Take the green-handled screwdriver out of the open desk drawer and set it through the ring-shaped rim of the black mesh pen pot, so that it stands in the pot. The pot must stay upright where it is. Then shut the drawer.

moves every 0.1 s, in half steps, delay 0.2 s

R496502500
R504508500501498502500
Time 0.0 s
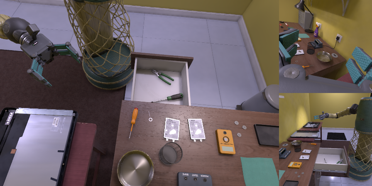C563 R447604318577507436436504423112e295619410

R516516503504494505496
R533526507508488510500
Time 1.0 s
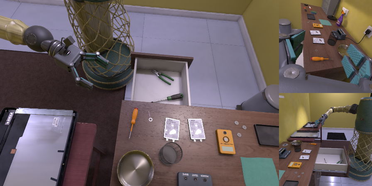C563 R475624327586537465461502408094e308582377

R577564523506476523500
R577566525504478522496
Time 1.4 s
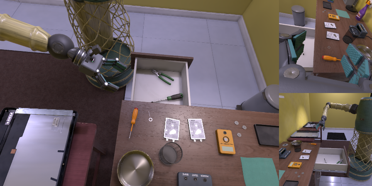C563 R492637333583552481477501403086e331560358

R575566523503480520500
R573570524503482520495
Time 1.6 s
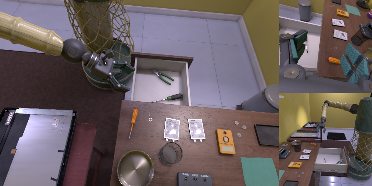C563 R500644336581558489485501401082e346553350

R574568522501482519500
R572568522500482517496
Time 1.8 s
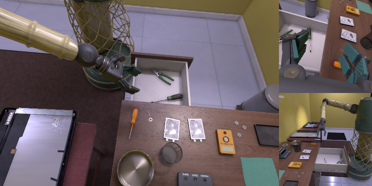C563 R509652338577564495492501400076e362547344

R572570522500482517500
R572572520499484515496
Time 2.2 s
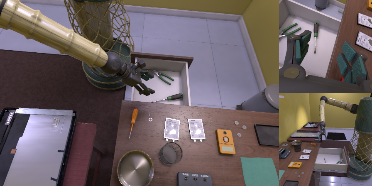C563 R525667343568573504505501400068e396541339

R570572521497486514500
R569574519499486513496
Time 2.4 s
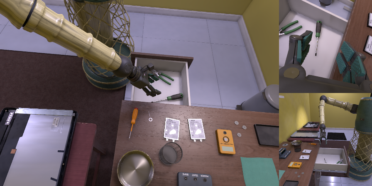C563 R533674346564577507511500401063e412541339

R566570518498488511500
R558560517497490510500
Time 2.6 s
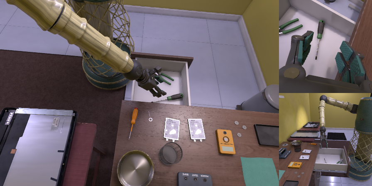C563 R540682348559580510516501401059e429541341

R543548512496494508500
R531534508498496505497
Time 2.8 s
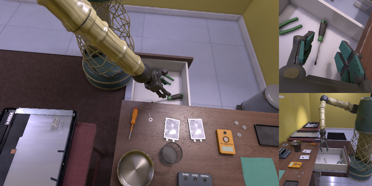C563 R547689351556582512520501402059e443543344

R522528507499496503500
R514518503
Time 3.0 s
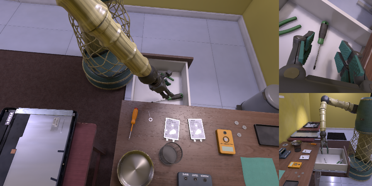C563 R551693352554583512522500402056e450545346

hold
hold
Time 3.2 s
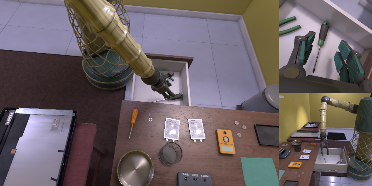C563 R553695352553584513523500403056e453546347

hold
hold
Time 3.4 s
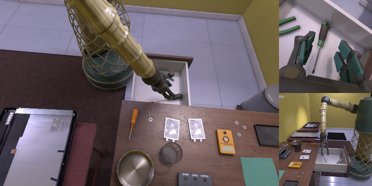C563 R553695352554584513523500403056e453546347

hold
hold
R497504497
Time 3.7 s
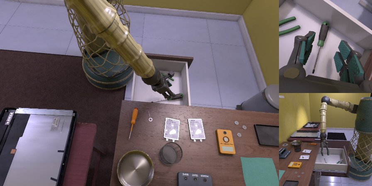C563 R553695352554584513523500403056e453546347

hold
R497504497501500502500
hold
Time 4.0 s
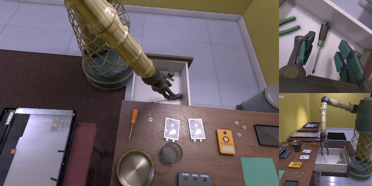C563 R552695352554584513523500403056e453547346

hold
R510520505
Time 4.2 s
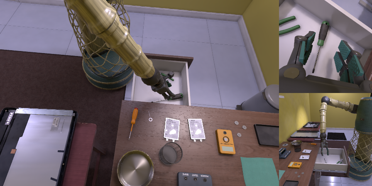C563 R552695352553584513523500403056e454546347

R521538509
R531552514500498500500
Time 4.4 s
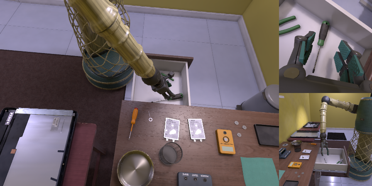C563 R553695352553584513523500403056e455547347

R535554515
R533554515499498498500
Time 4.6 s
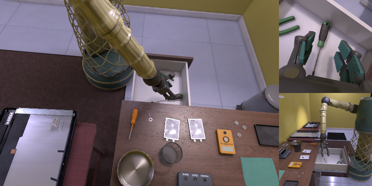C563 R555700353553584513523501403056e458552348

R530550512
R528546511
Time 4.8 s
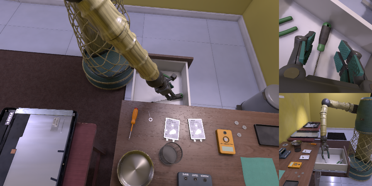C563 R560706355553584513524500403056e462558348

R525542510500498500500
R522536507
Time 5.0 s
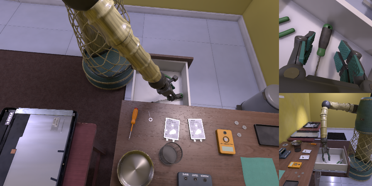C563 R563711356553584514525500403056e465563349

R521530505
R517530505
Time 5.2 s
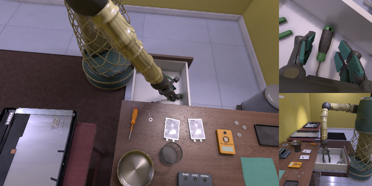C563 R566715358553584514526500403056e468566351

R514526503
R508516504
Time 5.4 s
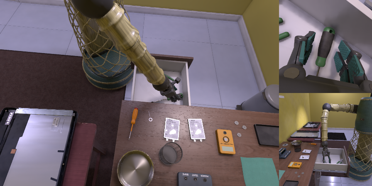C563 R568718358553584514525500403056e470569352

hold
R497502499
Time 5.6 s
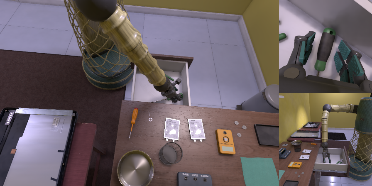C563 R569721359553584514526500403056e472571353

R497502499500500500460
R500502500500500500460
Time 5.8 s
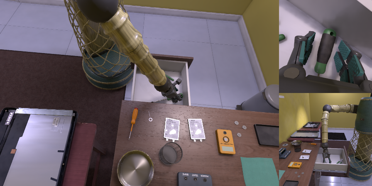C563 R569721359553584514525500403056e471571352

R500502500500500500460
R497502499500500500468
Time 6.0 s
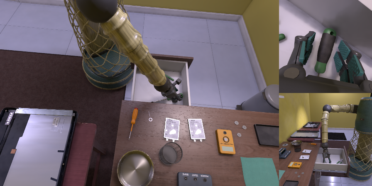C563 R569721359553584514525500403040e471571353

R497498499
R494478500
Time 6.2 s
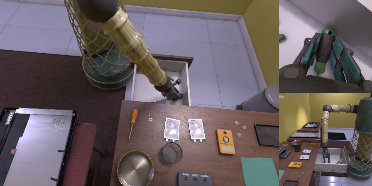C563 R570721359553584514525500403032e472571353

R490454502499502498500
R483434500501504497500
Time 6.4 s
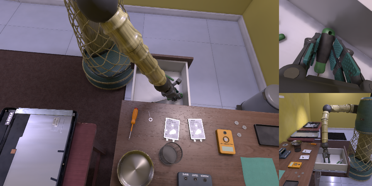C563 R569720359553584514525500403032e471570352

R477420502502506495500
R477410502504510492500
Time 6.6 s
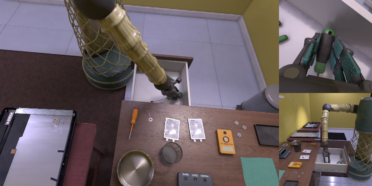C563 R568714359553584513524499403032e466564350

R479406501502512489500
R487408500503514486500
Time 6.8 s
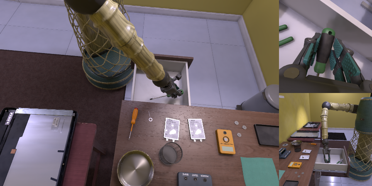C563 R566705359555582512521500402032e457559346

R494418500503514486500
R497434499502512489500
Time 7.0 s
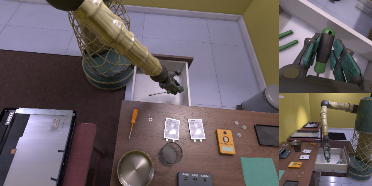C563 R564694359560580509516499401032e445557342

R499450498501510491500
R499474498502506493500
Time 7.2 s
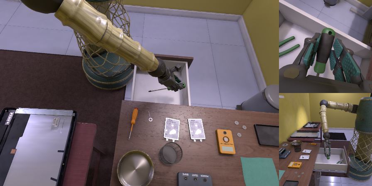C563 R563686359564577507511500401032e437558339

hold
hold
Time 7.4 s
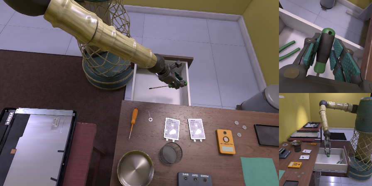C563 R564681359566575505508500400032e432559338

R499502498
hold
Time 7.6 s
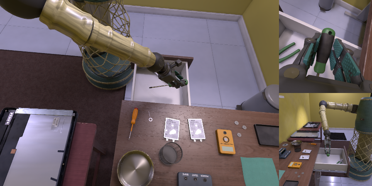C563 R563681359567574505507500400032e432560338

hold
R500502500
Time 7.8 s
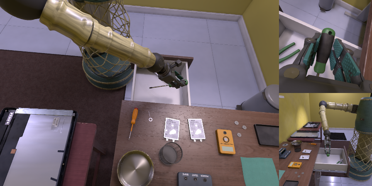C563 R564681359567574505507500400032e431560338

hold
hold
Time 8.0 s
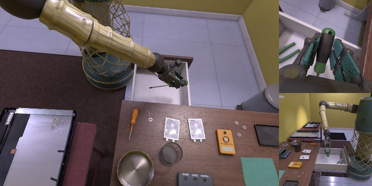C563 R563681359567574505507500400032e432560338

hold
R497482482500506496500
